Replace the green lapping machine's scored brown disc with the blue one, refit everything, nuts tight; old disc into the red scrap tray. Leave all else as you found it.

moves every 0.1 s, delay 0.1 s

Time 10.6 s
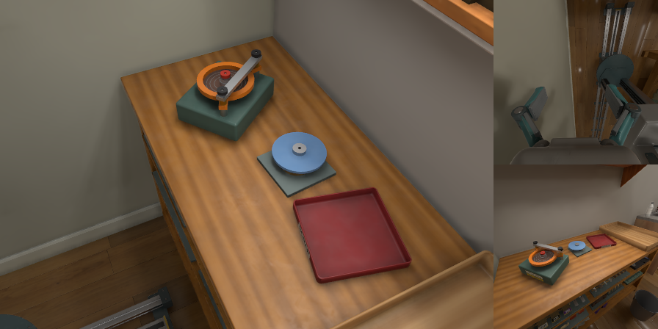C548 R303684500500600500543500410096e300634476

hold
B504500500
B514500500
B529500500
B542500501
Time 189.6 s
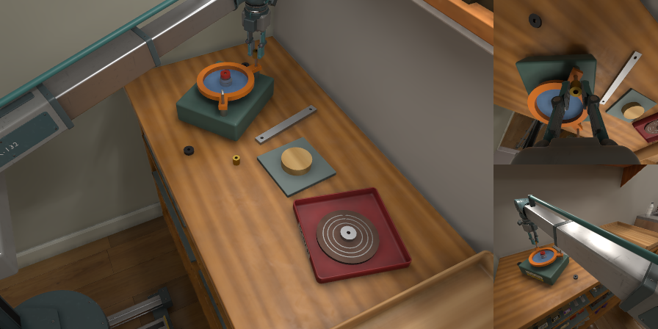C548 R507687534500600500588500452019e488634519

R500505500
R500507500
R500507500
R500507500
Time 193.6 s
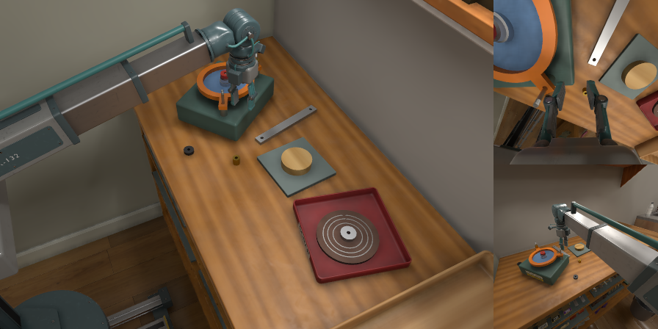C548 R496697479500600500588500452038e475644467

R489539444
R491540453
R494536468
R497529481
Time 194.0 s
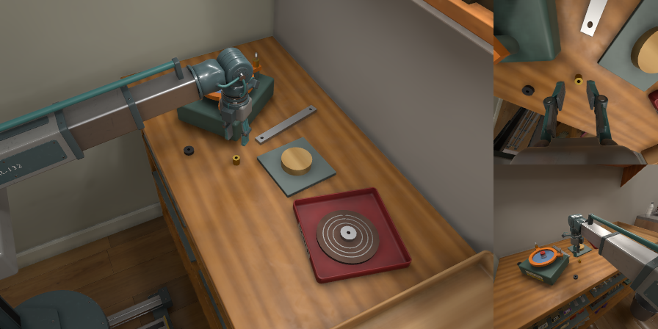C548 R493709462500600500588500453038e471653453

R499520492
R500512497
R500506500
hold
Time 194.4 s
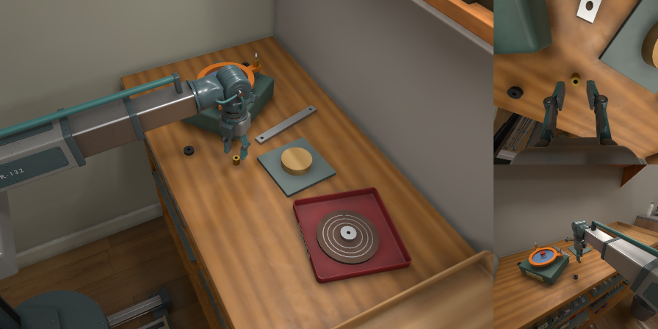C548 R492716459500600500588500452038e470660449

hold
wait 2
R499513500
R499524500
R500524500
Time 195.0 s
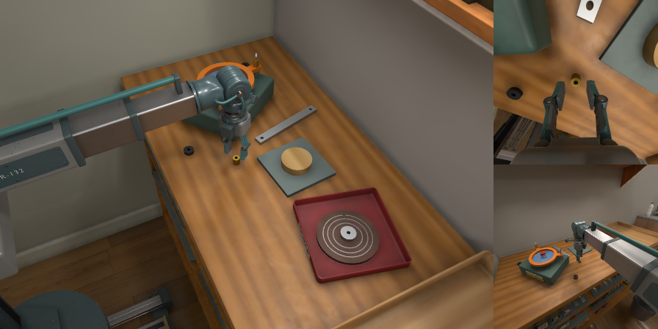C548 R492717459500600500588500452038e470661449

R500515500500500500462
R500506500
hold
hold
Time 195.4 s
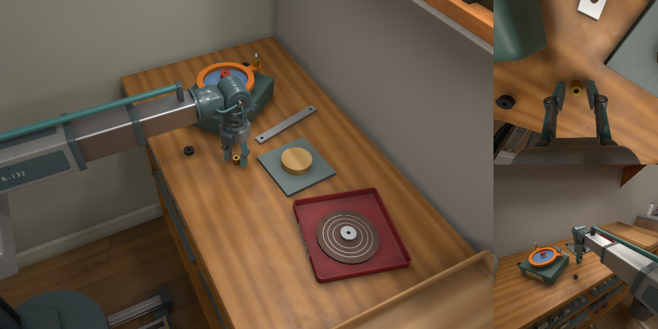C548 R492724459500600500588500452031e469667449

hold
hold
hold
hold
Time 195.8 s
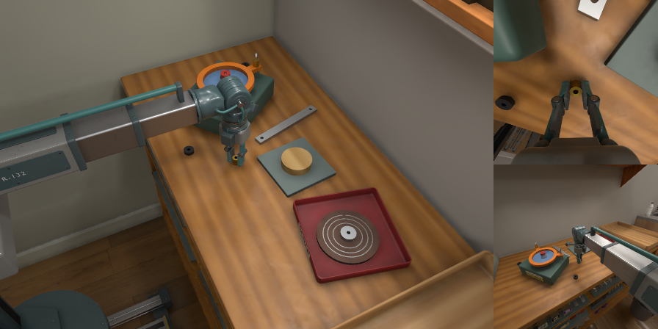C548 R492724459500600500588500452019e469667449

R500495500
R500487501
R499470504
R497455510
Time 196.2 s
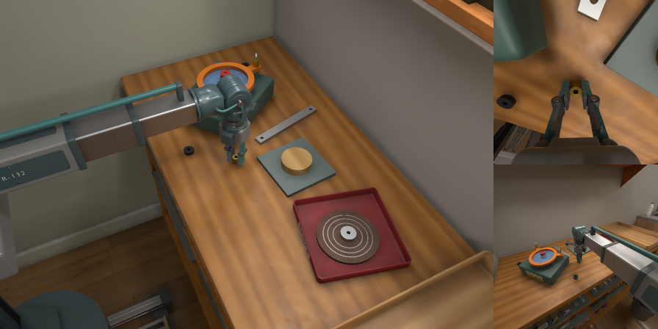C548 R492722459500600500588500452019e469666449

R494443518
R492439526
R490438534
R488440539
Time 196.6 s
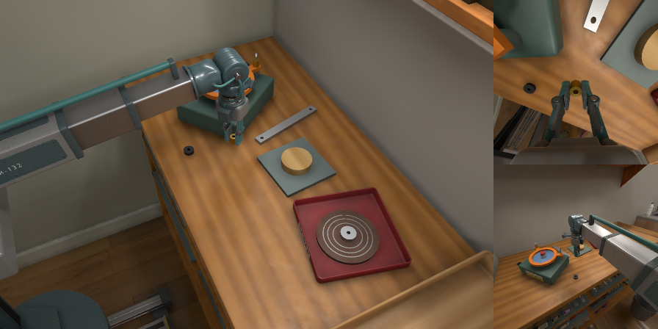C548 R490701466500600500588500453019e468646457

R487443542
R486449543
R487461542
R489475537
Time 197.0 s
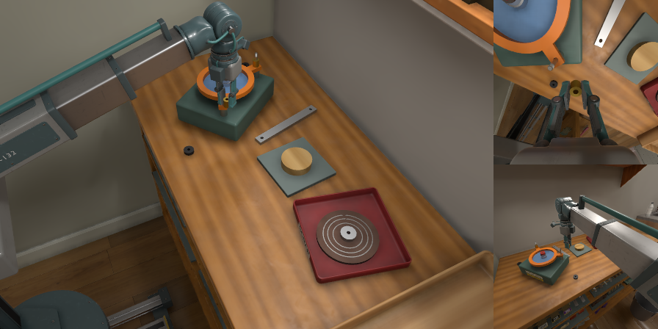C548 R486684479500600500588499453019e465632467

R492493525
R495506515
R498511506
R500510502
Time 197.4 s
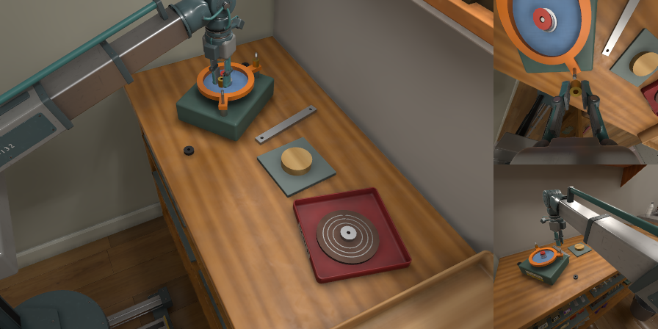C548 R483679489500600499588500453019e463628476

hold
hold
hold
hold
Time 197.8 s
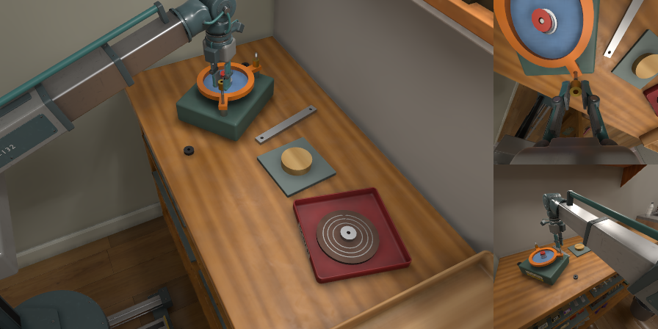C548 R483681490500600500588500452019e463630476

hold
R500501500
R500502500
R500504500
R500504500
R500505500
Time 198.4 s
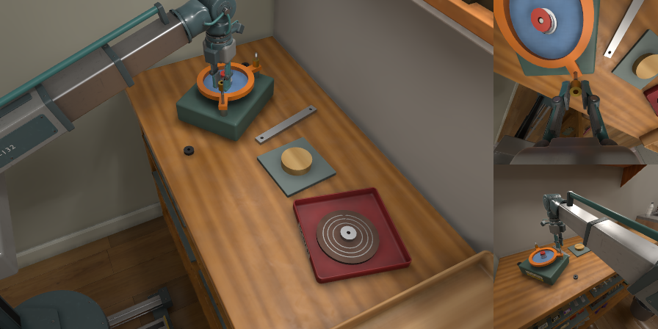C548 R483682490500600500588500452019e463631476

R500505500
R500505500
R500504500
R500505500
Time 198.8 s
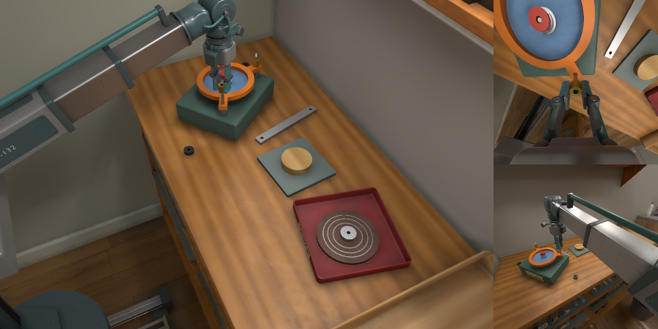C548 R483684490500600500588500452019e463632476

R500506501
R501506501
R501506501
R500504500
